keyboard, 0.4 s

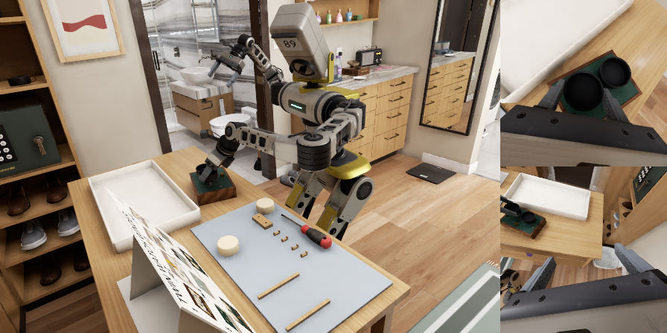R -159 252 1461, -63 68 -38, -72 -33 62, 110. L -188 494 1005, -57 78 25, 41 1 91, 67. Base. Camera 1408, -4 43 90, 100 8 0

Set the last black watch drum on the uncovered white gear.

L> f14 x10
